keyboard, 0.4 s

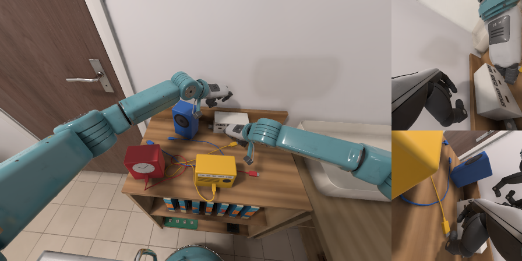R 170 510 392, 28 92 27, -70 0 71, 14, tips 17 27 106, 17 67 107, 6 44 74. L 99 401 506, 17 89 43, -90 32 -29, 10, tips 17 -29 106, 18 -65 108, 6 -43 74. Base. Head 6 49. Camera 542, 0 75 66, 100 0 0

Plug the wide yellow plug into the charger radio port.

R> a1 f3
